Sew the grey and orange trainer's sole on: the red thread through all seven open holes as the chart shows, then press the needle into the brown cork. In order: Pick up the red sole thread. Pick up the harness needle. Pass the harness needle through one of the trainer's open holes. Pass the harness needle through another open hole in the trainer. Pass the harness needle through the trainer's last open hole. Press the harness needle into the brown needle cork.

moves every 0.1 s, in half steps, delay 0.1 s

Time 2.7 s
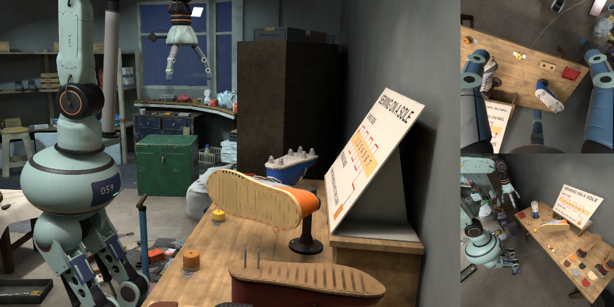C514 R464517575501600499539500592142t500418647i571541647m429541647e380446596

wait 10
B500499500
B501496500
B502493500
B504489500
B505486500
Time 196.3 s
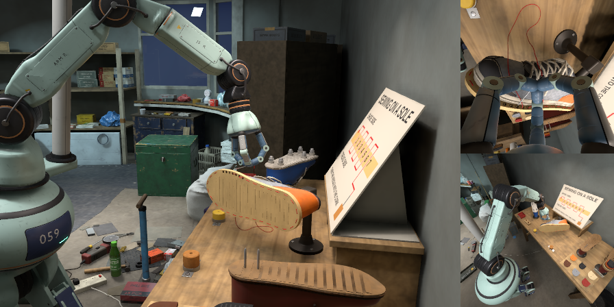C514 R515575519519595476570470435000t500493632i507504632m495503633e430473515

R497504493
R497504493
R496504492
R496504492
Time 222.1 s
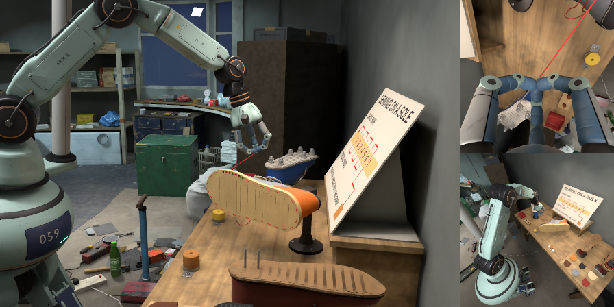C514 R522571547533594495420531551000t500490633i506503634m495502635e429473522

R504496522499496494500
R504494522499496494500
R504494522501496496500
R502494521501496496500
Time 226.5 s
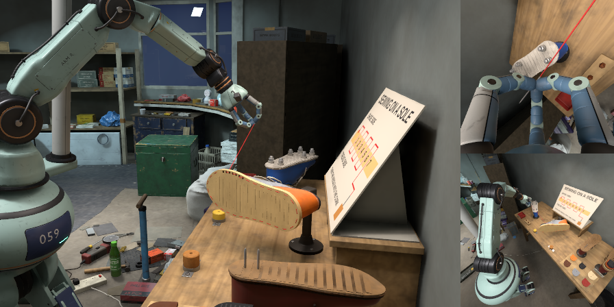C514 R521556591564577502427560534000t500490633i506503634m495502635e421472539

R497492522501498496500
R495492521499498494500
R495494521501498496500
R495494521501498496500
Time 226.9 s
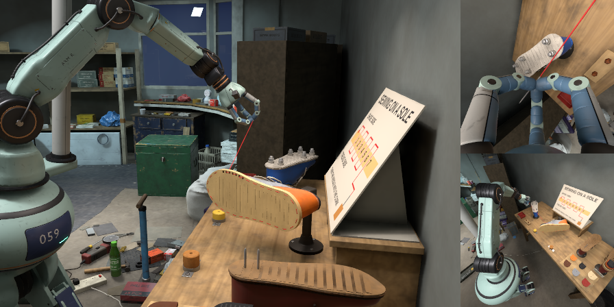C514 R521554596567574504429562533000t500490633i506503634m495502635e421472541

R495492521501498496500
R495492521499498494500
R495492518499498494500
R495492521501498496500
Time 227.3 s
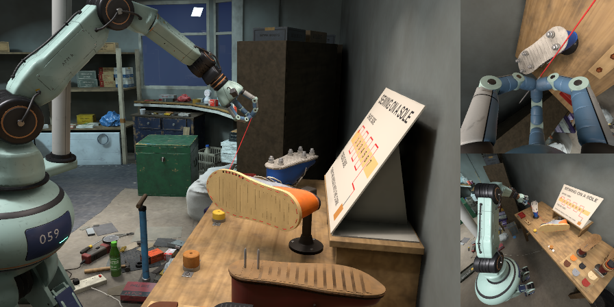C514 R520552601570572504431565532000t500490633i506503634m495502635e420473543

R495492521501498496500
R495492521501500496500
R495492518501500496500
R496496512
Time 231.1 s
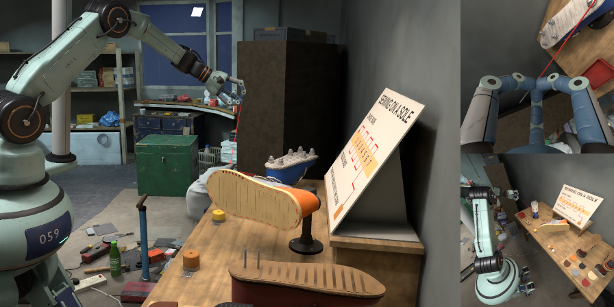C514 R512540629583555508445578529000t500490633i506503634m495502635e414478557

hold
hold
hold
R497498508
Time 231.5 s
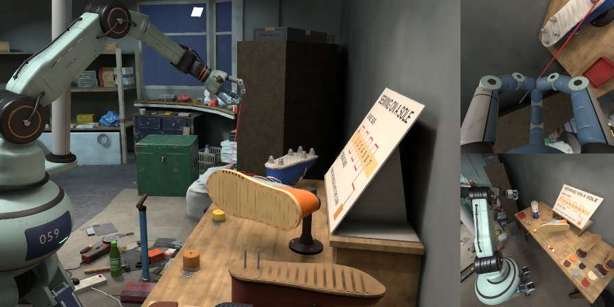C514 R512540630583555509445579529000t500490633i506503634m495502635e414477557

R495494518
R494492520500498500500
R494490520
R494490520
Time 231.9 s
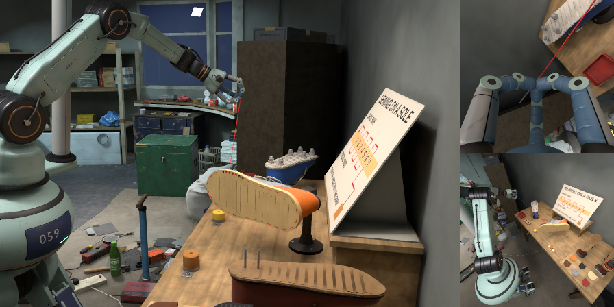C514 R511539633583555510445579529000t500490633i506503634m495502635e413479559

R495492521500498500500
R496494519
R496492519503498499500
R494492520
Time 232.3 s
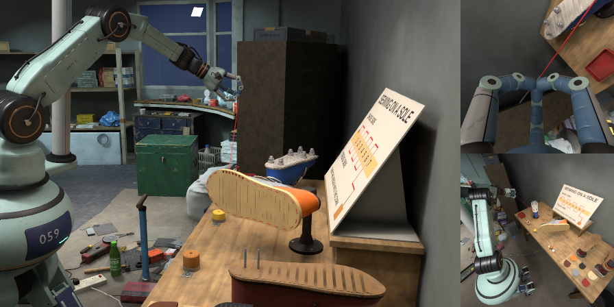C514 R510537637583555511445578528000t500490633i506503634m495502635e413480561

R494490520500498500500
R495492521
R496492519
hold
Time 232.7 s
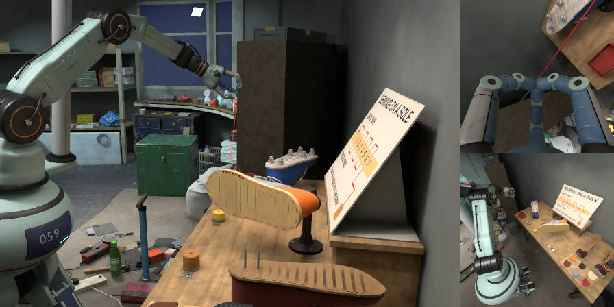C514 R508535642583555512444578528000t500490633i506503634m495502635e412482563

hold
R500500500
hold
hold
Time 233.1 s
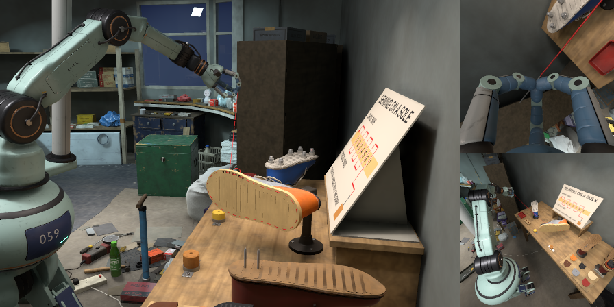C514 R508535643583555512444578528000t500490633i506503634m495502635e412482563

hold
R499496504
R498494510500498500500
R497494515
R496494517
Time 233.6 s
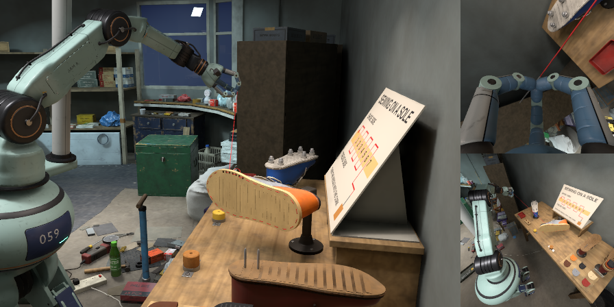C514 R508534644583555513444578528000t500490633i506503634m495502635e412483564

R496496517
R497496515
R499494516503498499500
R499492516
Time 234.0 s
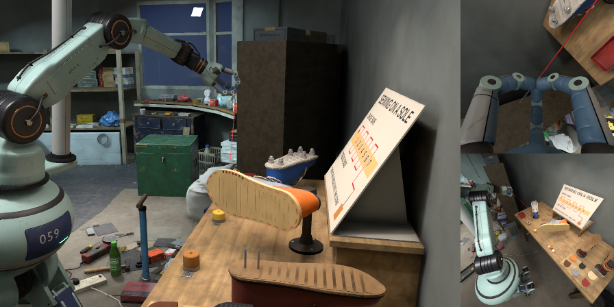C514 R507533648583555513444578528000t500490633i506503634m495502635e412485566

R497494515
R497496515
R499498509
hold
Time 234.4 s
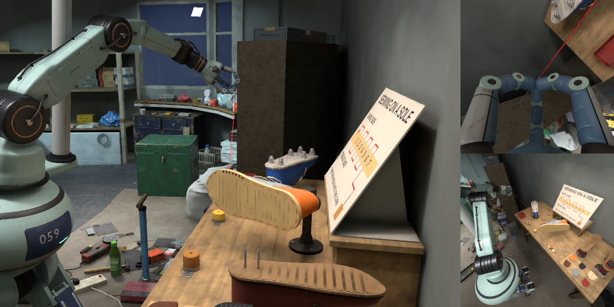C514 R507531651583554514444578528000t500490633i506503634m495502635e411487568

hold
hold
hold
hold
R498498506
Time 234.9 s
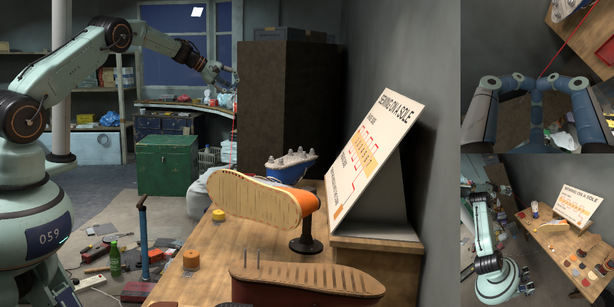C514 R507531651583554514444578528000t500490633i506503634m495502635e411487568

R499496512
R500494514
R498496513
R499496509
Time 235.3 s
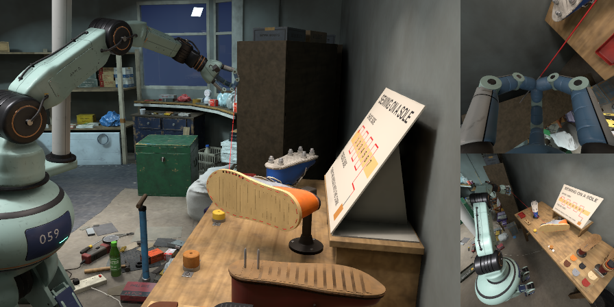C514 R507530653583554514444578528000t500490633i506503634m495502635e411490570

hold
hold
hold
hold
hold
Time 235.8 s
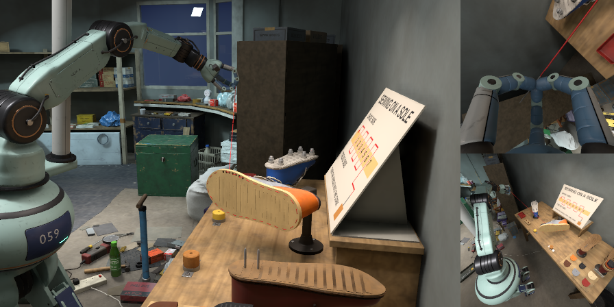C514 R507530654583554514444578528000t500490633i506503634m495502635e411490571

hold
R499498504
R499498509
hold
R501498503500498500500
hold
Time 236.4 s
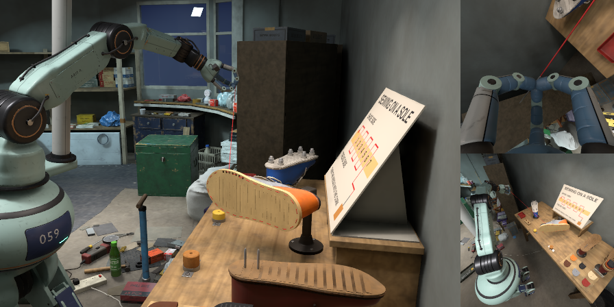C514 R506530655583554514444578528000t500490633i506503634m495502635e411491571

R500500500
hold
R500500493503504502500
R502500472510512507500
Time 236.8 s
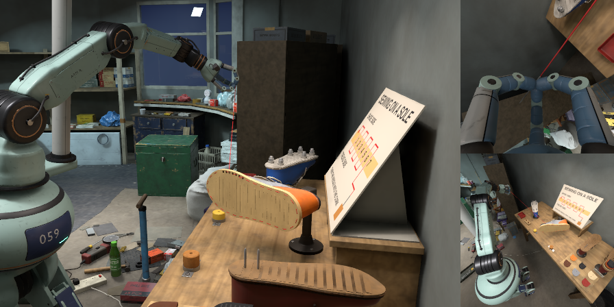C514 R506530655583555514444578528000t500490633i506503634m495502635e411491571

R504500449519524511500
R504502425529536515500
R506502407536544518500t500511492i484492486m518491484
R506502400538548519500t500513490i483491484m519490482
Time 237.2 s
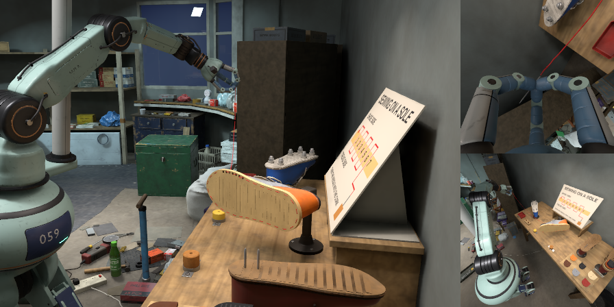C514 R507530642580560508446566552000t500490633i506503634m495502635e412481563

R507502395541552518500t500514489i481490482m521489480
R506502400540554516500
R507502398540558513500
R508504401538560512500
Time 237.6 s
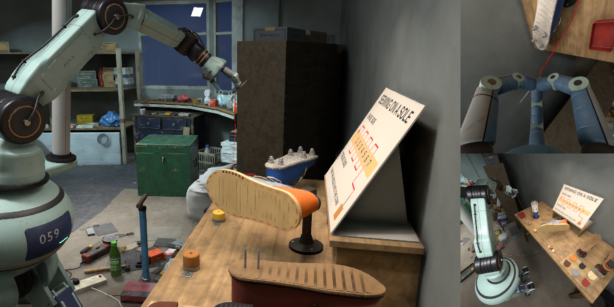C514 R508531619573568498467538587000t500491633i505503634m495502635e412472551

R507504402536558511500
R506502404536558508500
R506502404535560505500
R507502405535560502500
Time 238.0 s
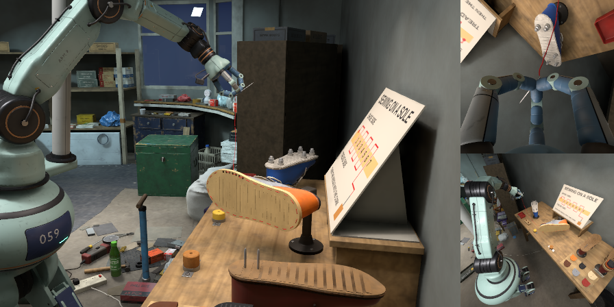C514 R509532597566574488508509599000t500491633i505503634m495502635e412466541

R508502408533560501500
R507502410533562501500
R507504410532562500500
R507504410531562497500
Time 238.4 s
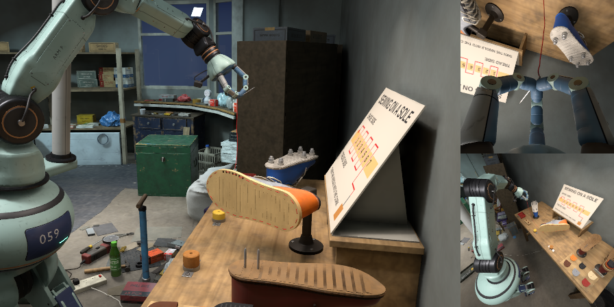C514 R510533577558579480551484584000t500491633i505503634m495502635e412463532

R507502410529564496500
R505502411528564495500
R505504411528564495500t500513490i483491484m519490482
R507506412526564494500t500514489i481490482m521489480
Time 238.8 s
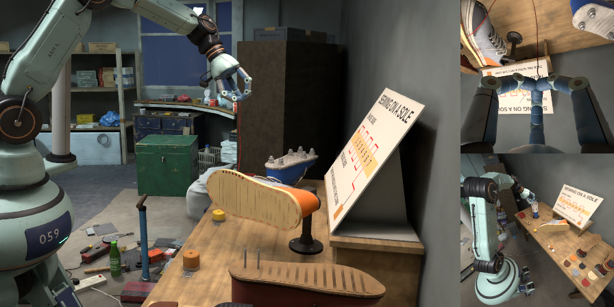C514 R511534557550582473582466546000t500491633i505503634m495502635e412461525

R506512414525564493500t500513490i483491484m519490482
R505522416525566493500t500511492i484491486m518490484
R505536423521566495500i485492487m517491485
R503558432518566498500
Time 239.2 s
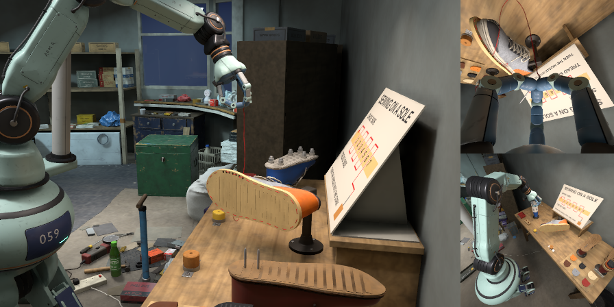C514 R512538538539586468590457495000t500490633i505503634m495502635e415461520

R502576445517566497500t500510493i486492488m516491486
R499592463516568499500t500511492i484491486m518490484
R498598479513560499500t500513490i483491484m519490482
R495600489509542501500t500514489i481490482m521489480
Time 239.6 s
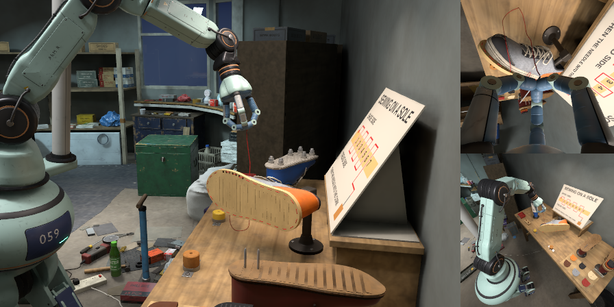C514 R512556528523590464574460447000t500490633i505503634m495502635e425469520

R495590494504524501500
R495570497t500513490i482490483m520489481
R494548498500502500500t500510493i486492488m516491486
R497522501
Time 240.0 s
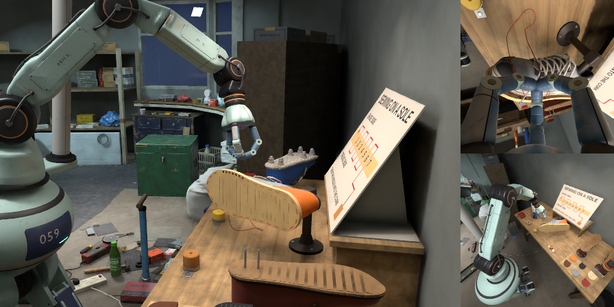C514 R511574526517591463565462434000t500491633i505503634m495502635e431474522

hold
R500500500
hold
hold
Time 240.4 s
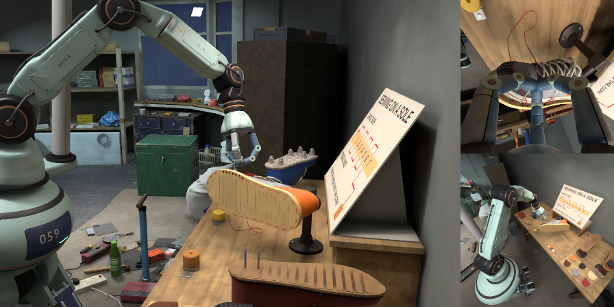C514 R510575526517591463565462434000t500490633i505503634m495502635e431475522

hold
hold
hold
hold
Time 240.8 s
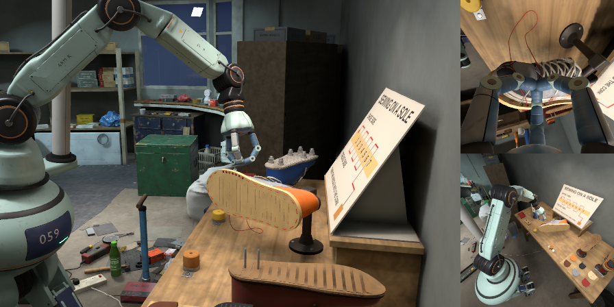C514 R510575526517591463565462434000t500490633i505503634m495502635e431475522

hold
hold
hold
hold
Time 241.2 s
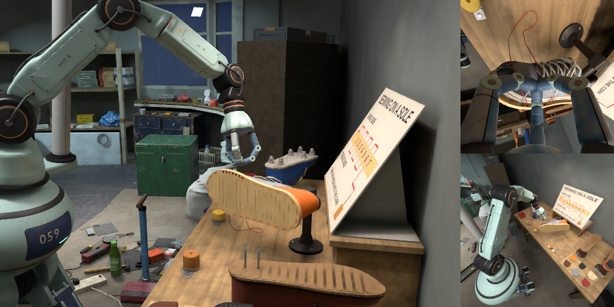C514 R510575526517591463565462434000t500490633i505503634m495502635e431475522

hold
hold
R502500494
R504500488501500498500
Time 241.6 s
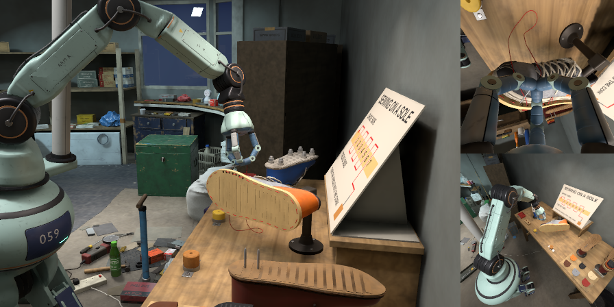C514 R511575526517591463565462435000t500490633i505503634m495502635e431475522

R502500487504500498500
R500500490
R500500493
R497502493
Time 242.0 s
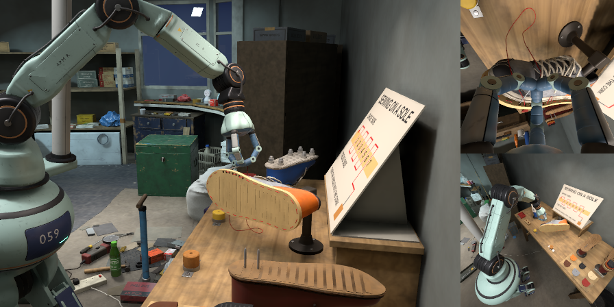C514 R511575524518592465565462434000t500490633i505503634m495502635e430474520

R496504492
R496504492
R497504493
R497502493
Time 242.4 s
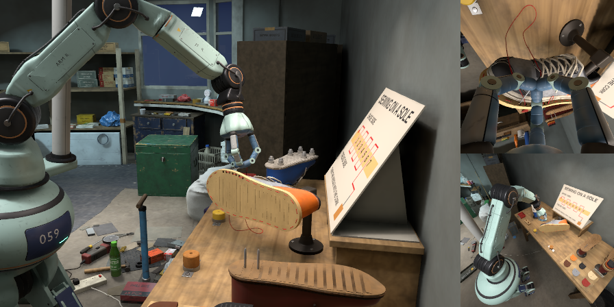C514 R510576522518592465565462434000t500490633i505503634m495502635e430473519

R494500491
R490500490
R485500487
R480498484
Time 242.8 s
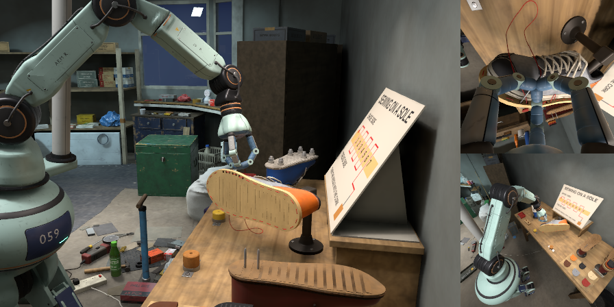C514 R508576520518592465565462434000t500490633i506503634m495502635e429472518

R476498479
R476498479
R481500482
R486500485
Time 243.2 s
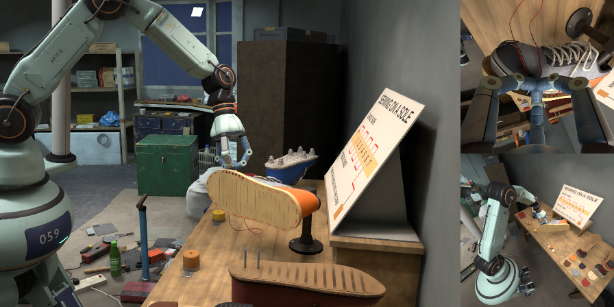C514 R503576515518592465565462434000t500490633i506503634m495502635e425468516

R493500493
hold
hold
R500500500
R498496499501498498500t500506495i491496492m510495491
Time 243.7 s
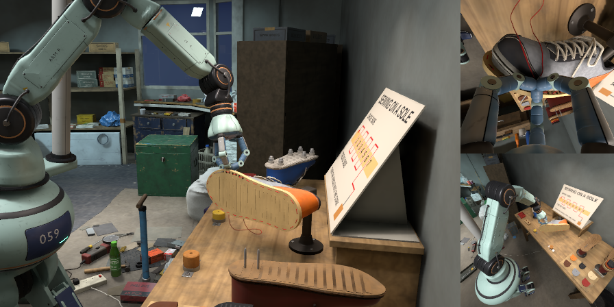C514 R502576515518592465565462434000t500490633i506503634m495502635e425468515

R497482498505494486500t500500498i501501497m500501496
R488470492511490474500t500495500i506504499m493505498
R462478467513488467500i507504500m492505498
R442500443512486469500m494504500
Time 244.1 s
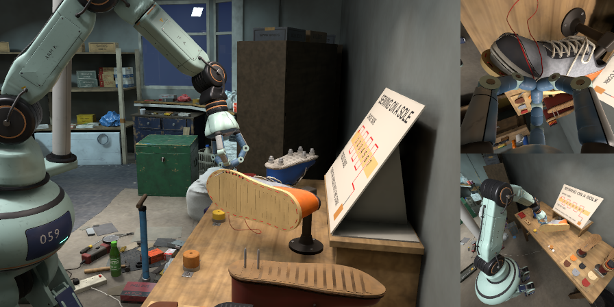C514 R502573514528591469564458435002t500489632i507504632m493503633e419463513

R462522459510488475500
R491536489509492484500i501501500
R503528502505496493500
hold
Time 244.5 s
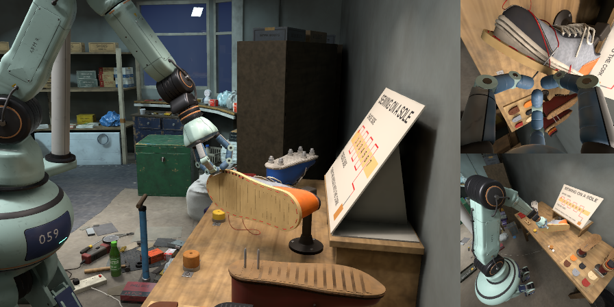C514 R494576507547586479560451437013t500486633i513507633m487507633e410457507

hold
Ri502499501
Ri502499501
R502502501t500506500i497497501m505498500
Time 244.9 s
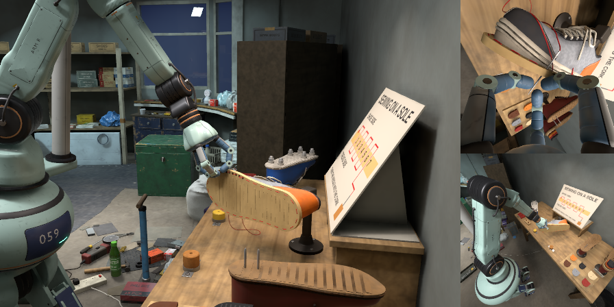C514 R494577507548585480560451437013t500485633i511508632m487507633e410457506

R501502503
R498504503i497497501m505497500
Rt500506499i497497500m505497499
Ri497496501m504497500
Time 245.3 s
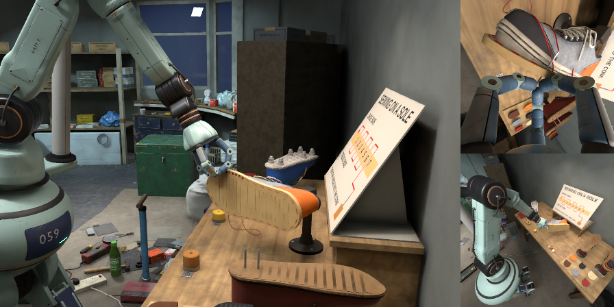C514 R494577507548585480560451437002t500491633i507506632m492505633e410457507

Rm504497500
Ri499497499m503498498
Rt500505496i495495495m507496494
Rt500508494i492493492m510495491
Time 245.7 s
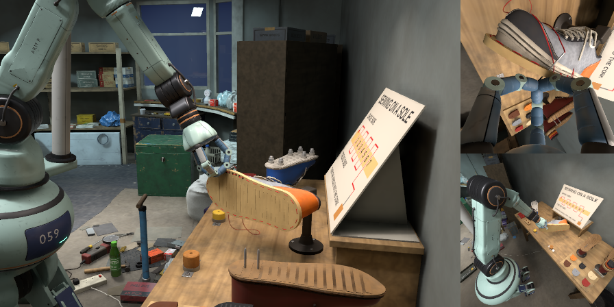C514 R494577507548585480560451437000t500494633i506505633m493504634e410457507

Ri491493492m511494491
Rt500508495
R498498496498502503500t500512492i487490488m515491487
R492496490494506508500t500514490i484489485m518490484
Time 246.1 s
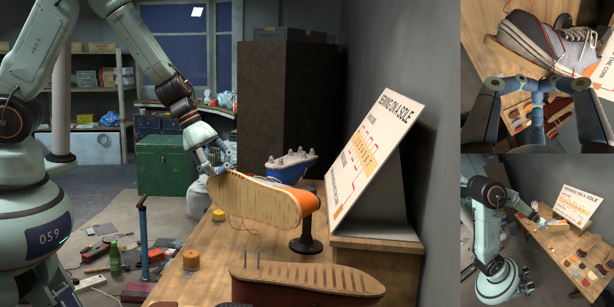C514 R494577507548585479560451437000t500494633i506505632m494504633e410457507

R485494483493508514500t500510493i488491490m513492489
R480494479491510520500
R476494479491510520500
R476496481493508514500t500511492i487490488m515491487
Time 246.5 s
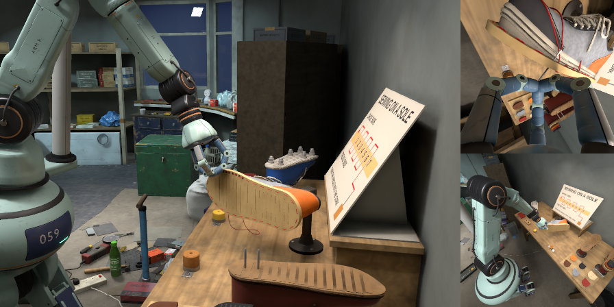C514 R490576503536589472562455436000t500495633i505505633m494504633e411457507

R475498480497506508500t500510493i488491490m513492489
R473500479t500511492i487491489m514491488
R470500487499500502500t500510493i488491490m513492489
R471502504
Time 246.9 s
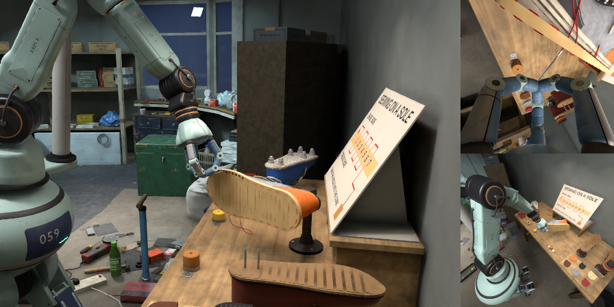C514 R484576499530590469562456435000t500495633i505505633m494504633e408456506

R478502511
R490502508
hold
hold
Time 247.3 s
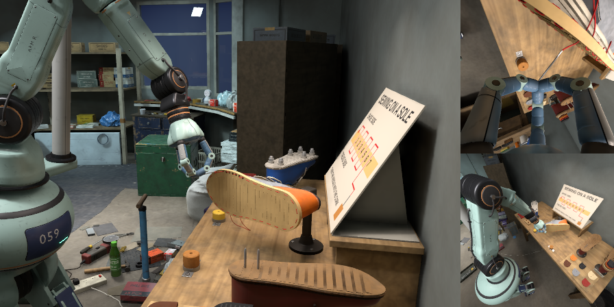C514 R480576500530590468562456435000t500495633i505505633m494504633e406455506

hold
hold
hold
hold
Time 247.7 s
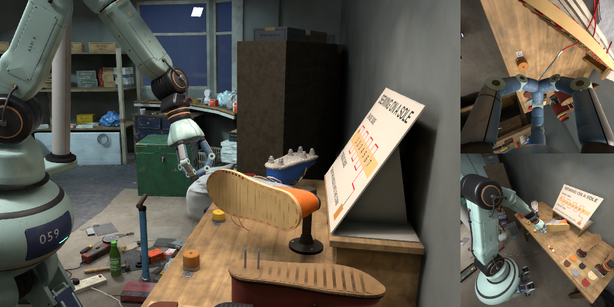C514 R480576500530590468562456435000t500495633i505505633m494504633e406455506

hold
hold
hold
hold
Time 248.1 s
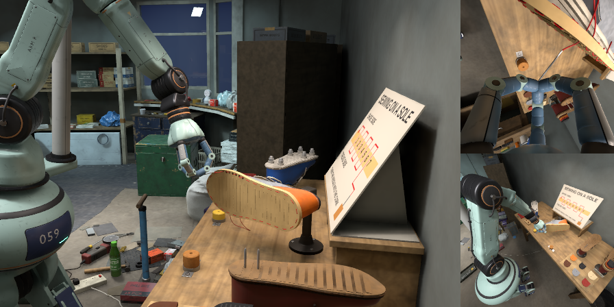C514 R480576500530590468562456435000t500495633i505505633m494504633e406455506

hold
hold
hold
hold
R508502510t500508494i491493492m510493491
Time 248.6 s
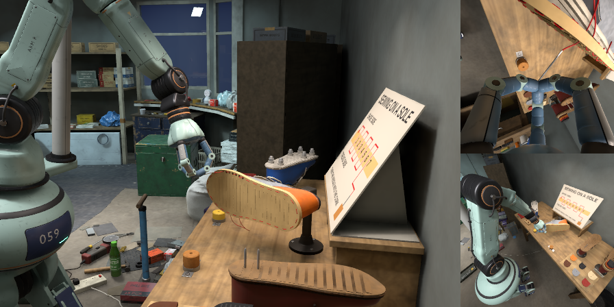C514 R480576500530590468562456435000t500495633i505505633m494504633e406455506

R515502520t500506496i493494494m508494493
R517502521t500505497i495495496m507495495
R515502517t500504497i496496496m506496495
R516500516501500498500i497496497m505497496
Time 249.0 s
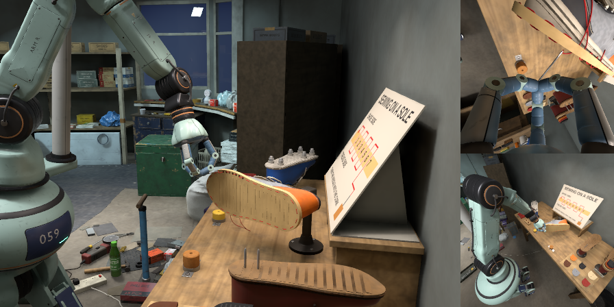C514 R483577504530590468562456435000t500495633i505505633m494504634e409457508

R519500518t500504497
R526498523
R529498528502498497500
R529500528m506496496
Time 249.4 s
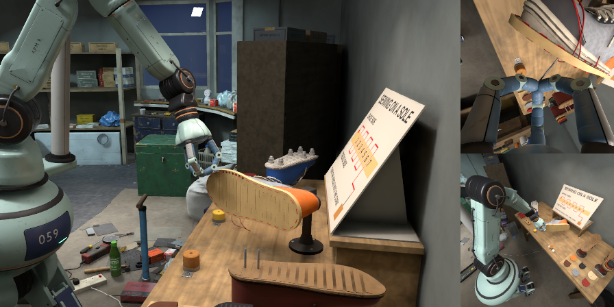C514 R486577506530590469562456435000t500494633i505506633m492505634e411458509

R526498525t500504498
R519498518i498496497
hold
Ri499496497
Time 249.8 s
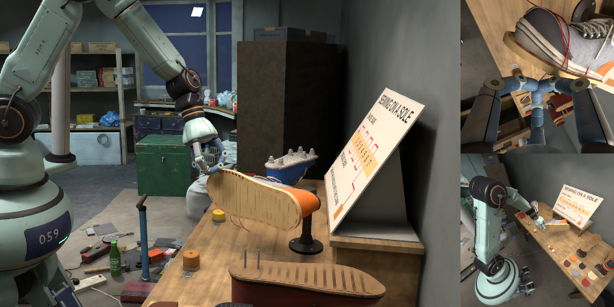C514 R489577509531590469562456435000t500493633i504506633m492505634e413459510

Rm506497496
hold
R509498508
R515496513
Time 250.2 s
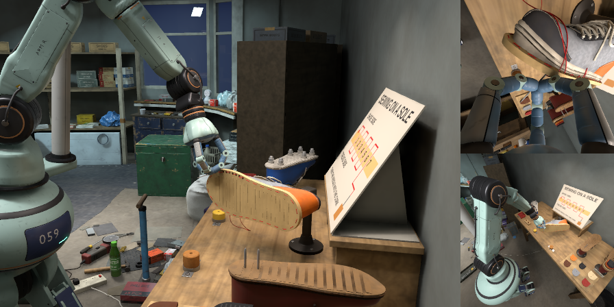C514 R490577510531590469562456435000t500493633i504506633m492505634e413459510

R517494514
hold
hold
R507498505
